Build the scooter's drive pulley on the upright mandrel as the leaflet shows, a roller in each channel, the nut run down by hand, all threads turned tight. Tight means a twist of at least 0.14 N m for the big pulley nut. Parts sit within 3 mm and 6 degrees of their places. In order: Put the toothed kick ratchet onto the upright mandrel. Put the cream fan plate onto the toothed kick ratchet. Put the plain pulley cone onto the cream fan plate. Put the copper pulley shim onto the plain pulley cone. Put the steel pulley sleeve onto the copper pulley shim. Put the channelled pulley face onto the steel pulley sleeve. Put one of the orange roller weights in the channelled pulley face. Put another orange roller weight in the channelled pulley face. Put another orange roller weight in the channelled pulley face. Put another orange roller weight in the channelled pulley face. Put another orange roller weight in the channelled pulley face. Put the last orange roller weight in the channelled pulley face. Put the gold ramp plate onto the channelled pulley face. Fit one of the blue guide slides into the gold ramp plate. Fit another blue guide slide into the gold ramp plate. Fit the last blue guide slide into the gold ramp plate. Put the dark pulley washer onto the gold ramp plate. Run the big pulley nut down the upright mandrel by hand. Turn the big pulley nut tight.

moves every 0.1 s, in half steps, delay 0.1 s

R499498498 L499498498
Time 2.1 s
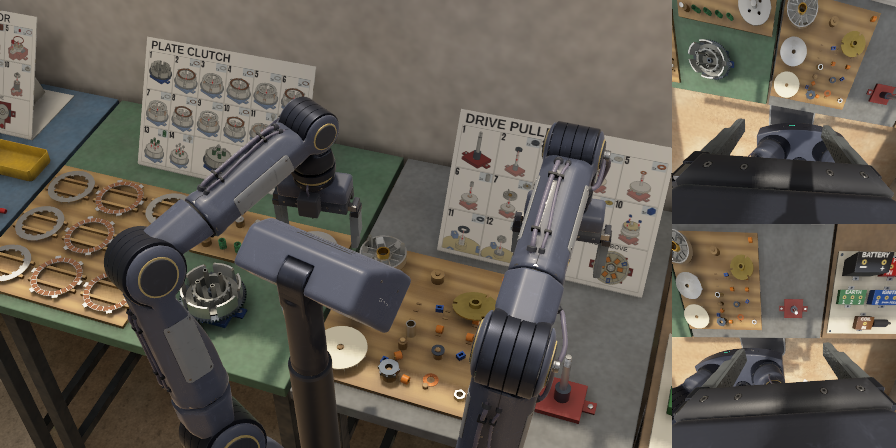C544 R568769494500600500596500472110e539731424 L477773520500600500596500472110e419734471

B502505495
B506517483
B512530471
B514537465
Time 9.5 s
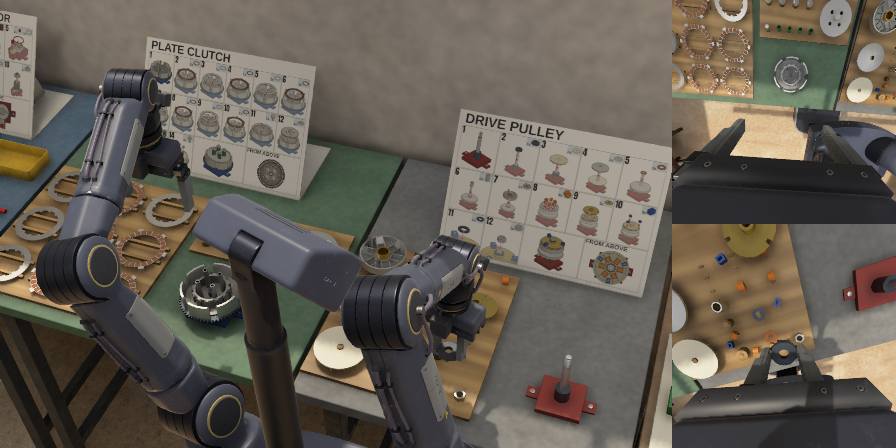C544 R533832505499600500583500444038e501734446 L407773548500600500593500462110e395737474

R611468476502498499500e550492496
R611470476
R608472476
R605476475
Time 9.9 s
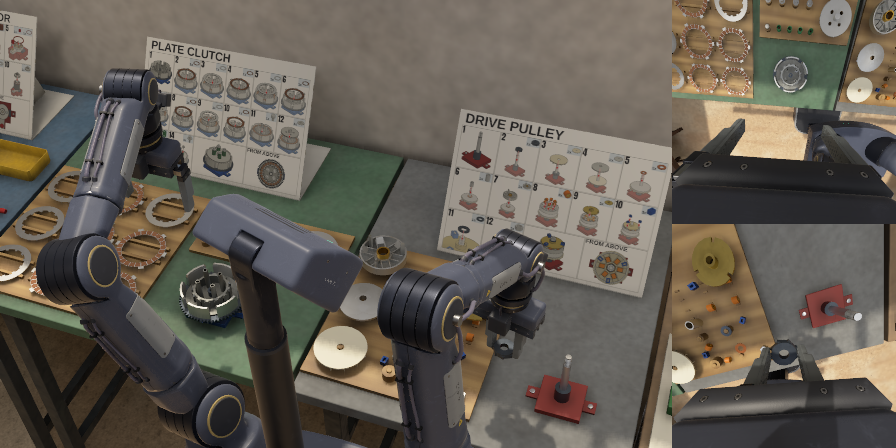C544 R556826500499600501583501444038e513732444 L407773548500600500593500462110e395737474

R602480478
R591488479
R567496485
R544504488
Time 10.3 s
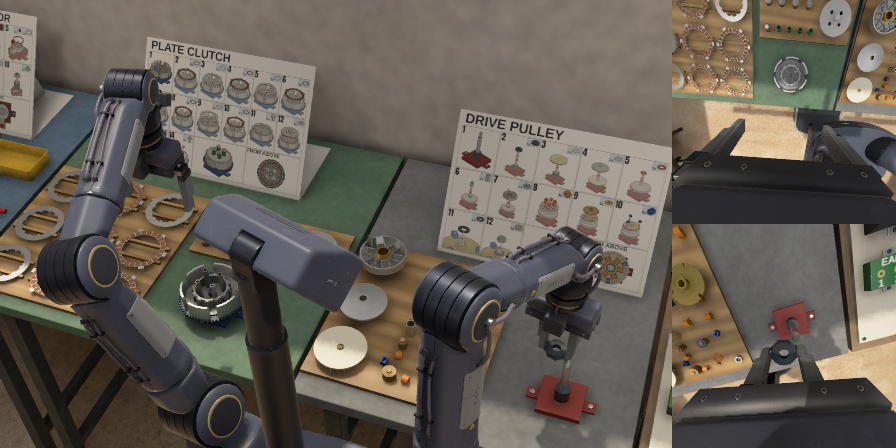C544 R576823496500600500583501444038e524732445 L407773548500600500593500462110e395737474

R522504493
hold
hold
hold
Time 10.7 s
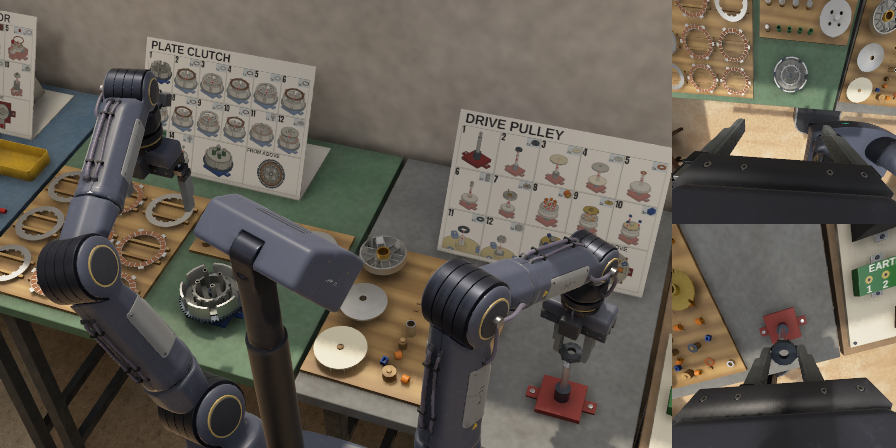C544 R580823495500600500583500444038e528732447 L407773548500600500593500462110e395737474

hold
hold
R497500500
hold
hold
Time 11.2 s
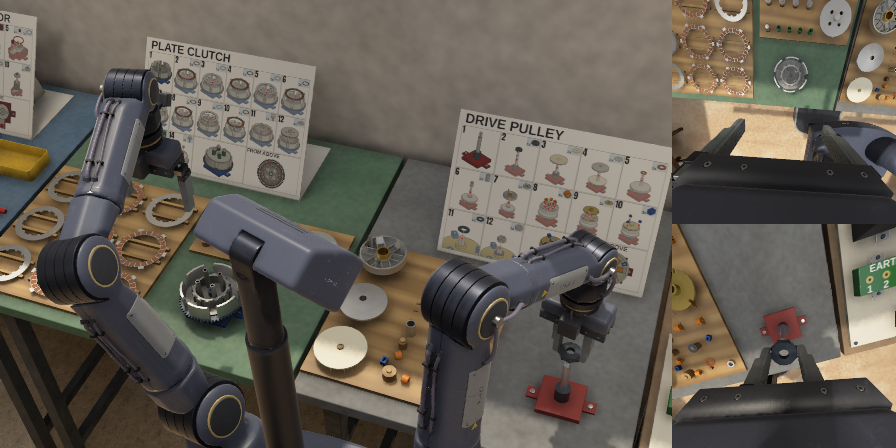C544 R580824495500600500583500444038e527732447 L407773548500600500593500462110e395737474

R500498497
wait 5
R500508500
R498516501500498500500
R498524501
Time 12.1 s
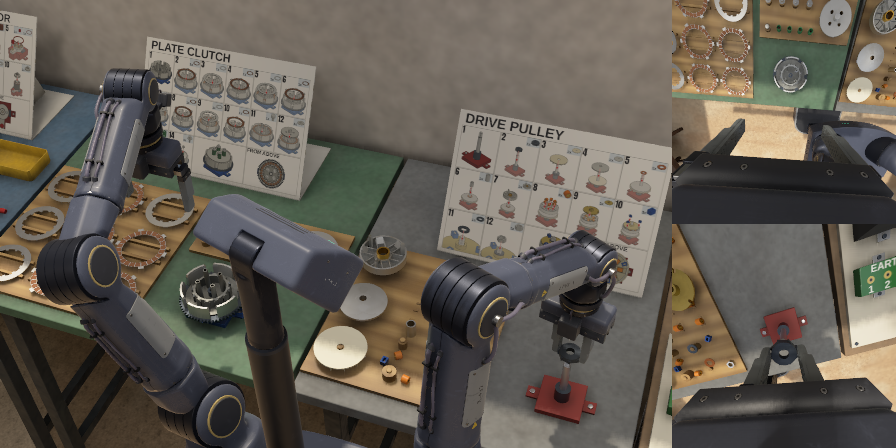C544 R580825495500600500583500445038e527732447 L407773548500600500593500462110e395737474

R500530500500500500500
R500540497
R500550497e502508534
R500556497
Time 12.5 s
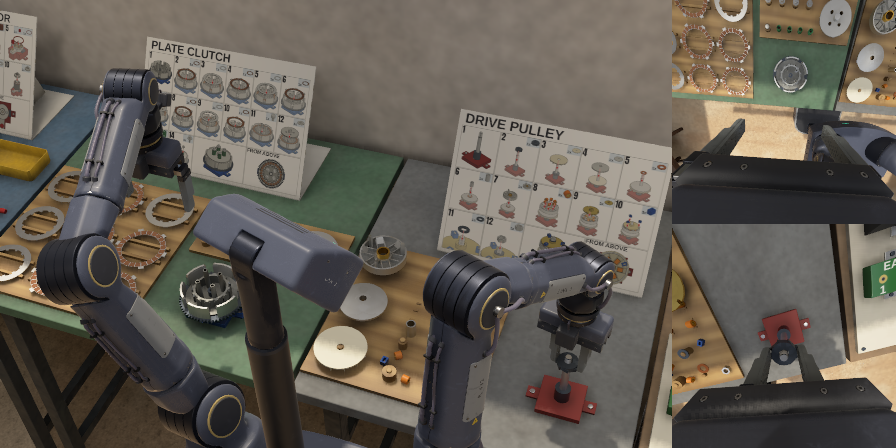C544 R580832496500600500584500445038e528733451 L407773548500600500593500462110e395737474

R499558498
R499552498
R500542497
R500530497
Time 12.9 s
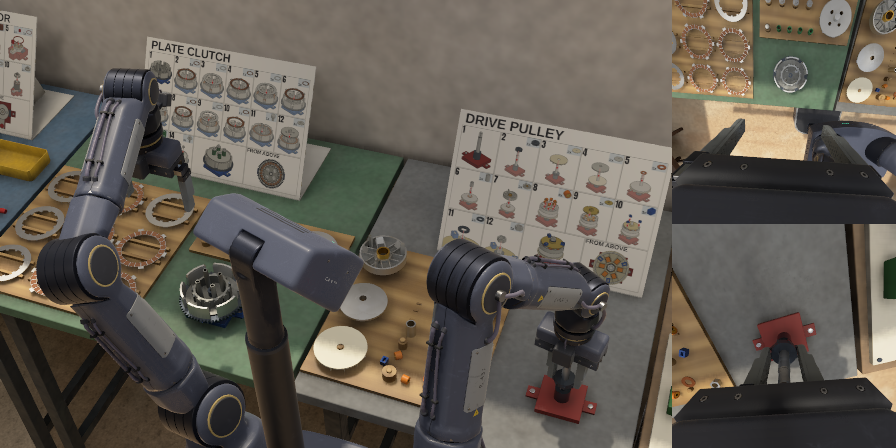C544 R580844496500600500583500445038e530736459 L407773548500600500593500462110e395737474

R499520498
R500508497
hold
hold
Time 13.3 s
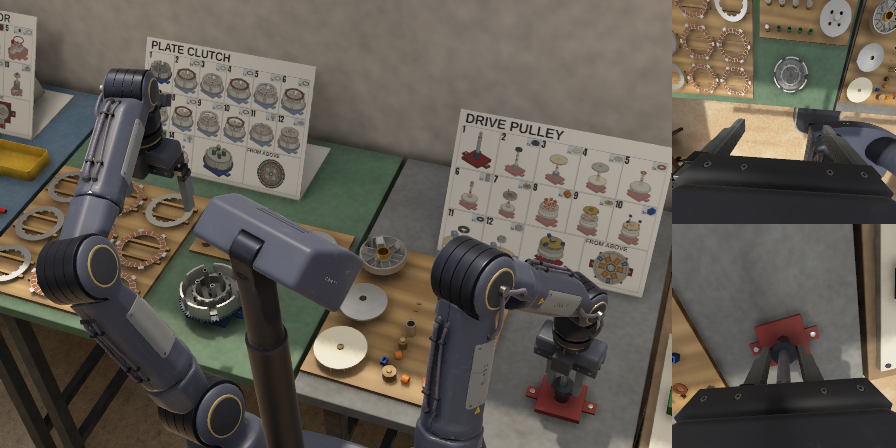C544 R580848496500600500583500445038e532737462 L407773548500600500593500462110e395737474

R499498498500500500510
hold
hold
hold
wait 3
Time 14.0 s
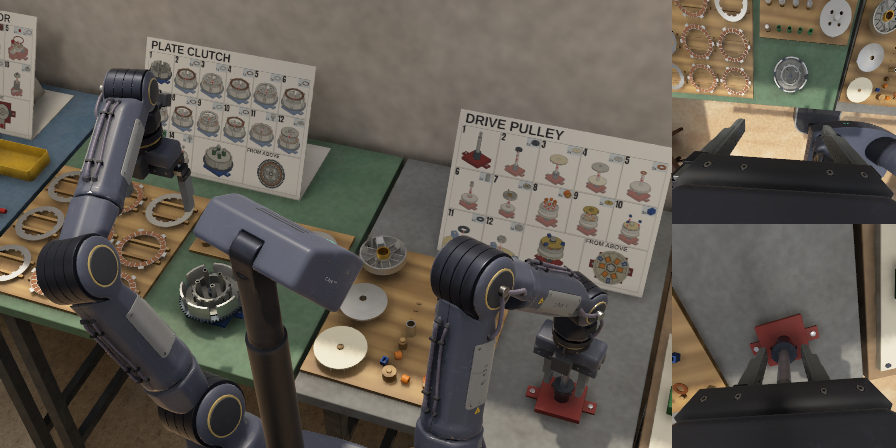C544 R580848495500600500583500445048e532737462 L407773548500600500593500462110e395737474

R500500497
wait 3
R500482500
R500464500
R500440497500498500500
R496424498500496500500e480484455
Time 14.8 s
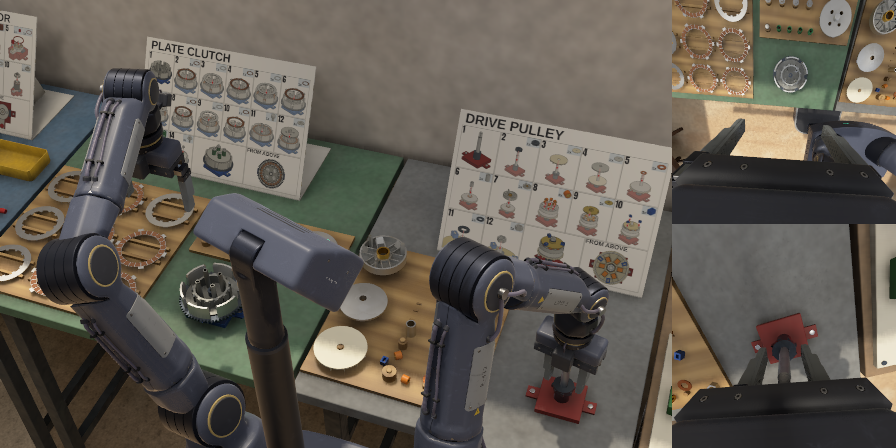C544 R580845496500600500583500445048e531736460 L407773548500600500593500462110e395737474

R482414504500496500500
R460418511500496500540
R432440518500496500540
R412466524498496501540
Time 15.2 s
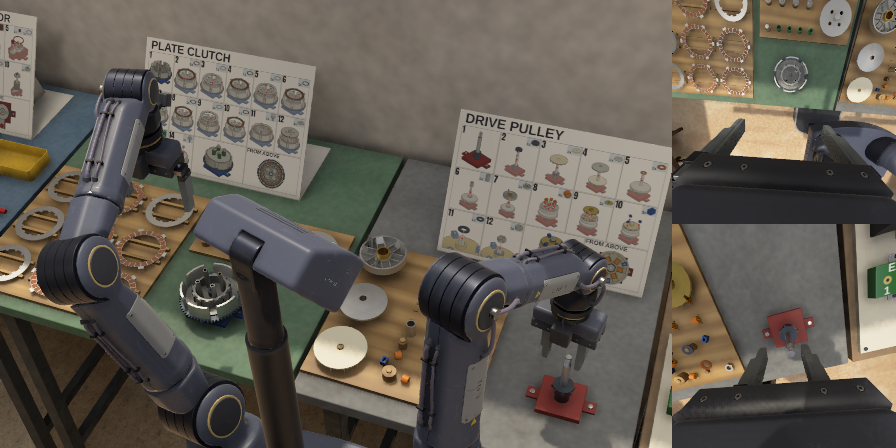C544 R576828497500600501585500447048e526733449 L407773548500600500593500462110e395737474

R401486527498496501540e449498490
R396496529500496500540
R396504529500496500533
R399510527500496500500
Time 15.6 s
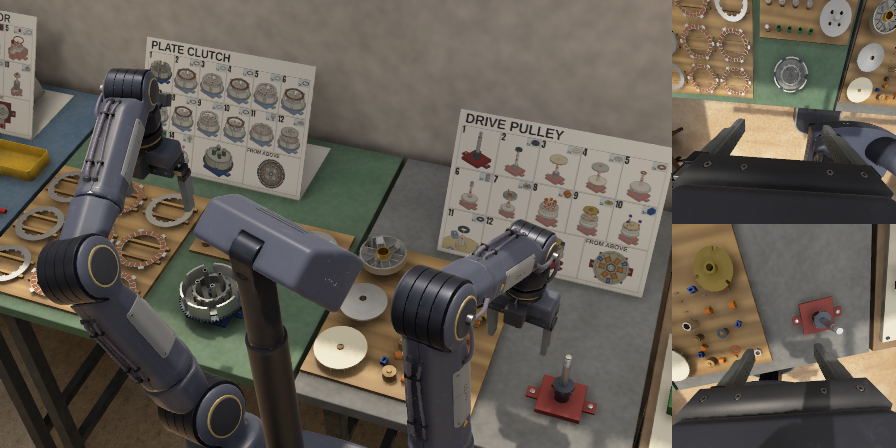C544 R556824503500600500586500450088e516732445 L407773548500600500593500462110e395737474

R400514528500496500500
R400516528501496502500e447510511
R400518528501496502500
R401522527501496502500
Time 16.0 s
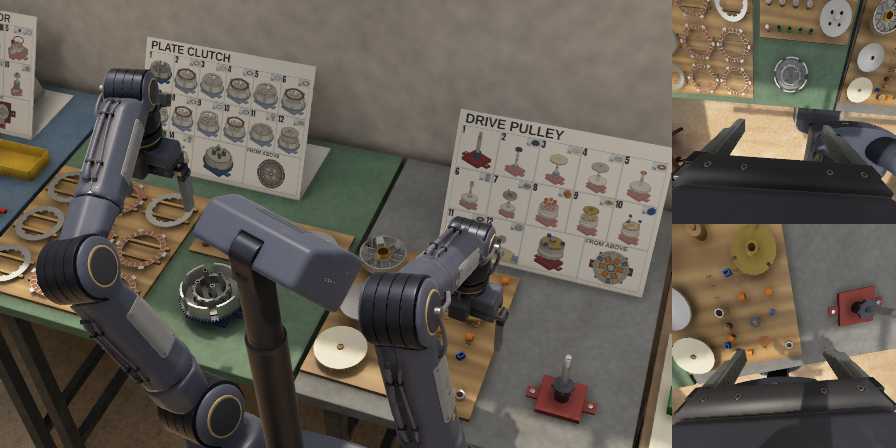C544 R535826510501600500588499452110e505733446 L407773548500600500593500462110e395737474

R403524529501494502500
R403526529
R404526527500496500500e445524521
R401530527500496500500e443528522
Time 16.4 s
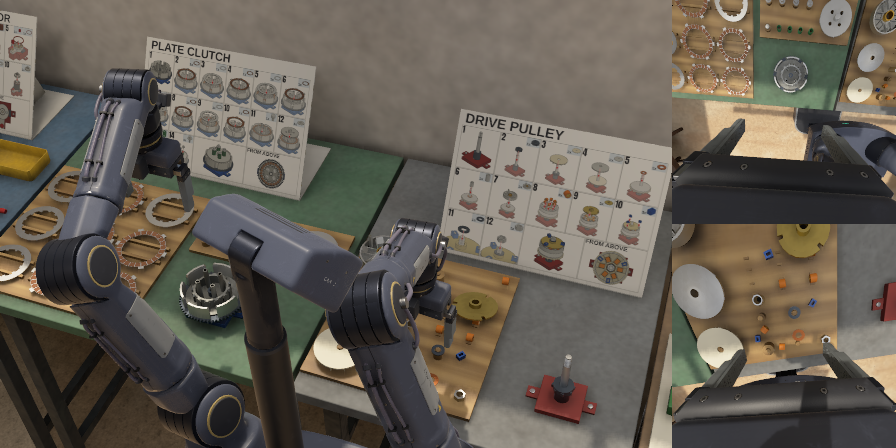C544 R514832516501600500589499455110e494737449 L407773548500600500593500462110e395737474

R406532526501496502500e449528523
R409536526501496502500e450530524
R415538524501494502500e453532524
R429538520e462530523
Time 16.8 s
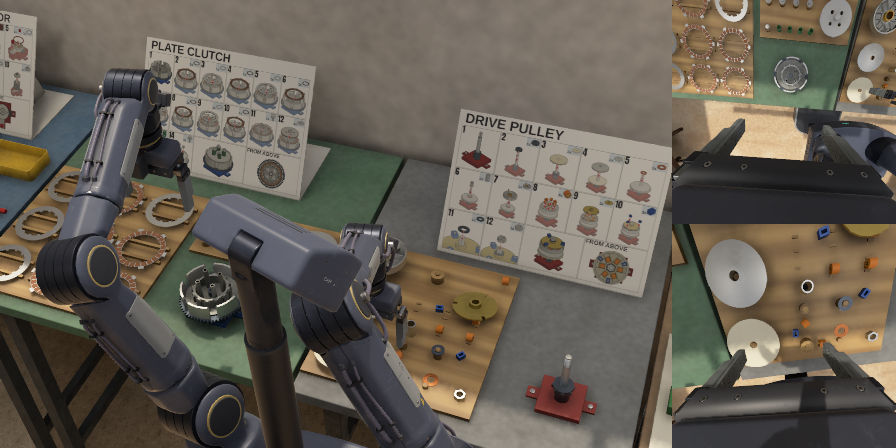C544 R493839522501600500591499458110e482743454 L407773548500600500593500462110e395737474

R452534513501496502500e474524518
R472528507501496502500e484516515
R488516501
hold
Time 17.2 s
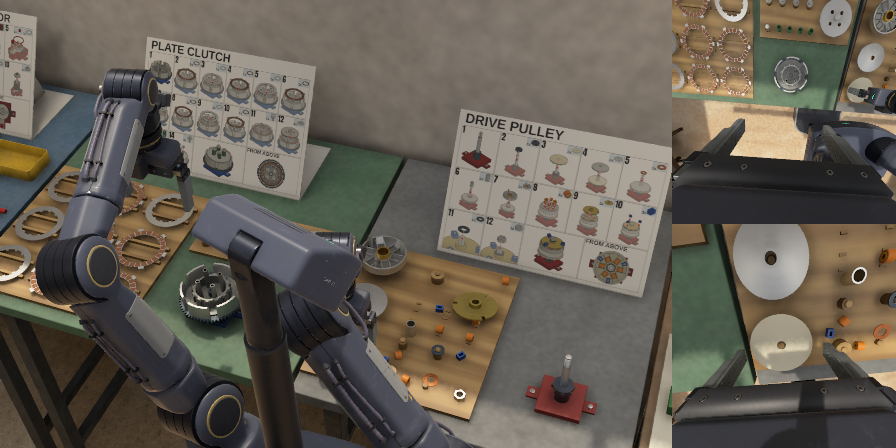C544 R482846526501600500592499461110e476748458 L407773548500600500593500462110e395737474

hold
R502498499
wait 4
R500498497
hold
R502498496
hold
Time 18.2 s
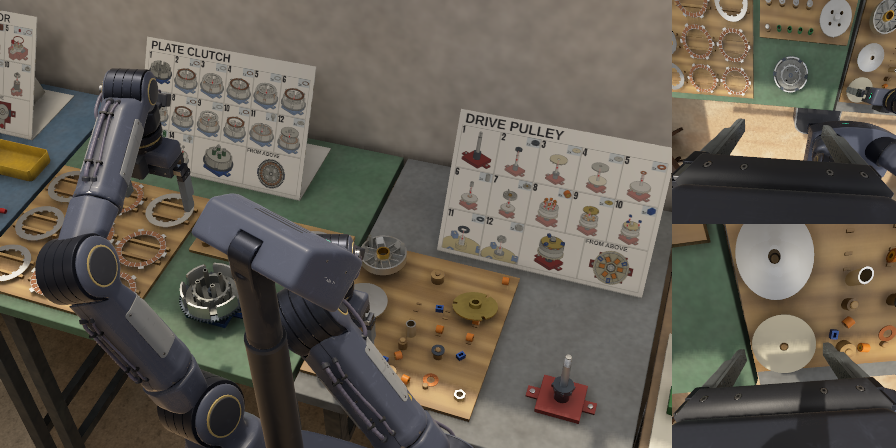C544 R481847526500600500592500461110e476748459 L407773548500600500593500462110e395737474

hold
R502498499
hold
R502502499
R500516497
R500530497
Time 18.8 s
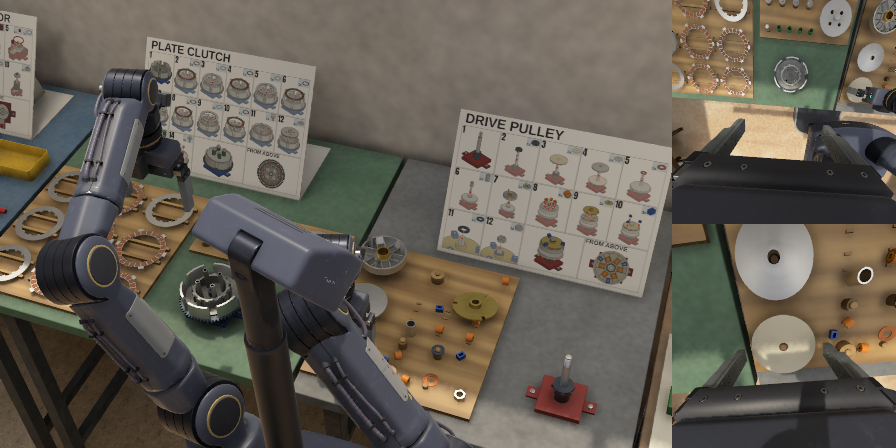C544 R481848526500600500592500461110e476748459 L407773548500600500593500462110e395737474

R502528499
R502520499
hold
R500502497
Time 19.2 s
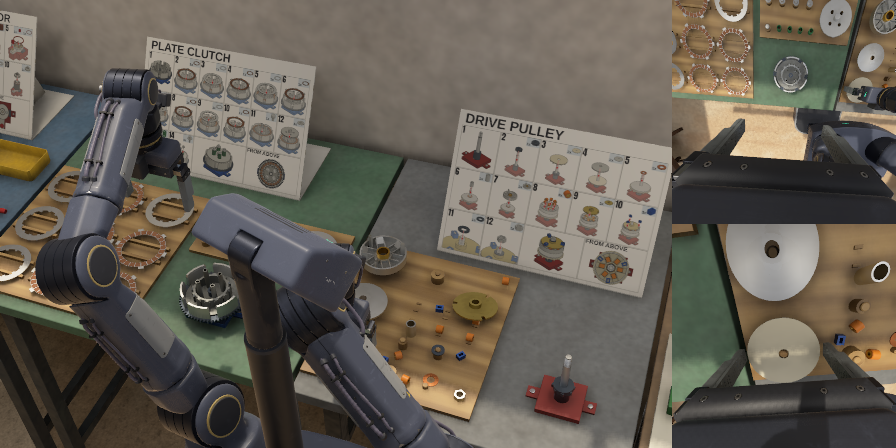C544 R481853526500600500592500461110e475750461 L407773548500600500593500462110e395737474

hold
R500500497500500500460
R502498499500500500460
R502498499500500500460
hold
R500498497500500500460
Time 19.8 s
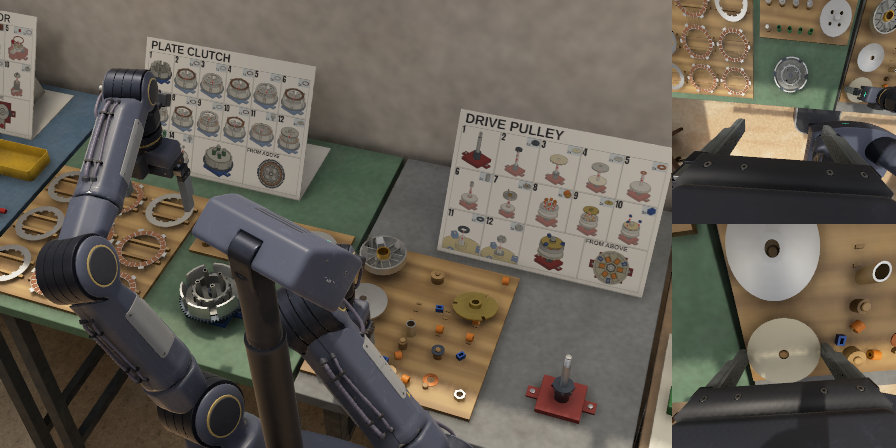C544 R481853526500600500592500461102e475750462 L407773548500600500593500462110e395737474

R500498497500500500490
R500500497500500500490
R502500499500500500490
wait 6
R502482496
R506464495
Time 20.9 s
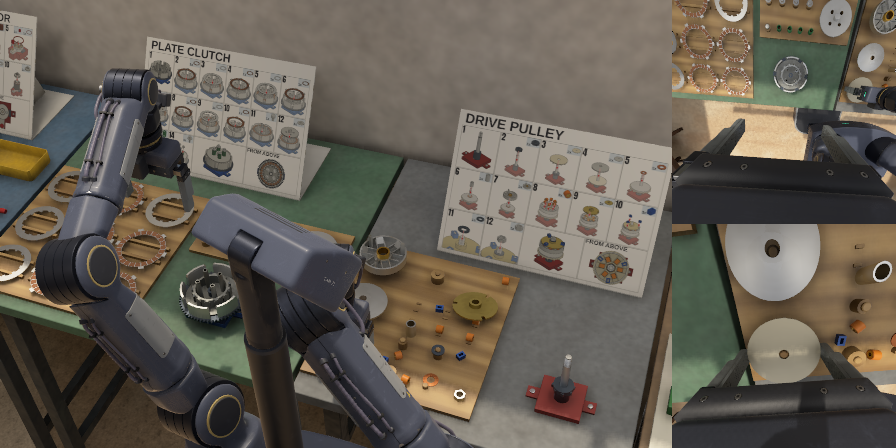C544 R481853526500600500592499461101e475750462 L407773548500600500593500462110e395737474

R528450490
R556450481e531470475
R583452473e543466474
R596458470e550466476
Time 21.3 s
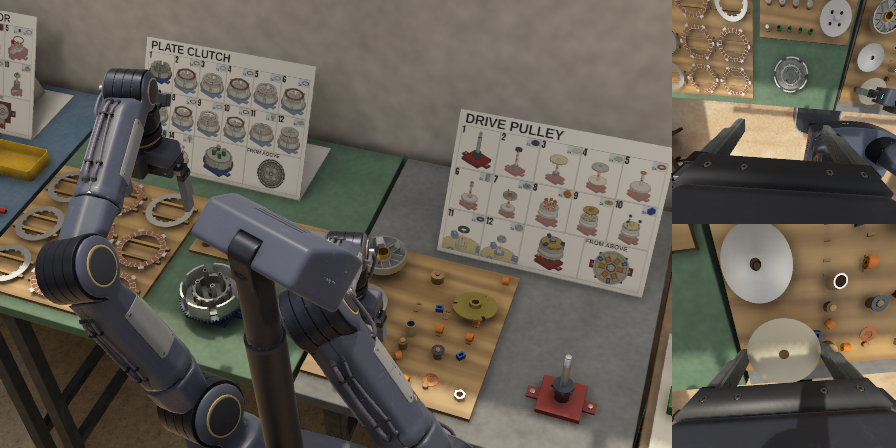C544 R489843524500600500592500461101e479745457 L407773548500600500593500462110e395737474

R602464468e555468479
R604466467e557470478
R608468466e558472480
R608468466e558476480
